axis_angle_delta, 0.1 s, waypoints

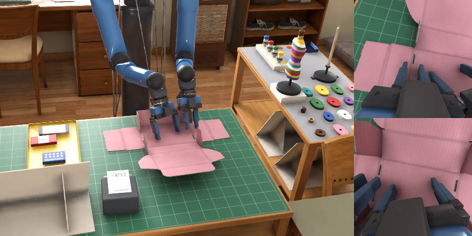R 663 -4 20, 42 18 -89, 38 -92 0, 94. L 653 103 35, 59 2 -80, 2 -100 -1, 30. Base. Camera 2184 -420 1190, -79 23 -57, 24 97 6

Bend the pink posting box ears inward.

right position: -0.1 0.0 -1.1; rotation: -0.39 0.91 0.12 1.4; gripper: 9.4
left position: 1.3 0.2 -1.5; rotation: 0.12 0.96 -0.26 0.2; gripper: 2.9
base: 0.0 0.0 -0.1
